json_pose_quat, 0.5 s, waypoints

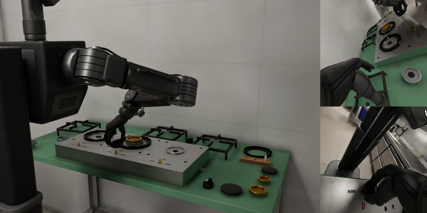R 333 -72 104, 0 0 -100, -82 57 0, 29, tips 13 16 104, 20 58 105, 5 58 105, -9 35 47, -18 35 43. L 494 370 151, 0 0 -100, -50 87 0, 80, tips 13 7 104, 20 -86 105, 5 -86 105, -9 -34 55, -18 -32 50. Base. Camera -585 -784 521, 85 47 -22, 48 -88 -1
{"right": {"position": [0.333, -0.072, 0.104], "rotation": [0.001, -0.464, 0.886, 0.002], "gripper": 0.029, "thumb": [0.013, 0.016, 0.104], "index": [0.020, 0.058, 0.105], "middle": [0.005, 0.058, 0.105], "ring": [-0.009, 0.035, 0.047], "little": [-0.018, 0.035, 0.043]}, "left": {"position": [0.494, 0.370, 0.151], "rotation": [0.001, 0.258, -0.966, -0.001], "gripper": 0.080, "thumb": [0.013, 0.007, 0.104], "index": [0.020, -0.086, 0.105], "middle": [0.005, -0.086, 0.105], "ring": [-0.009, -0.034, 0.055], "little": [-0.018, -0.032, 0.050]}, "base": [0.000, 0.000, 0.000]}

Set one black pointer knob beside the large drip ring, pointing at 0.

{"right": {"position": [0.332, -0.072, 0.096], "rotation": [-0.002, -0.471, 0.882, 0.007], "gripper": 0.014, "thumb": [0.015, 0.037, 0.100], "index": [0.018, 0.047, 0.103], "middle": [0.005, 0.049, 0.102], "little": [-0.018, 0.034, 0.043]}, "left": {"gripper": 0.081, "thumb": [0.013, 0.007, 0.105], "middle": [0.005, -0.087, 0.105]}}
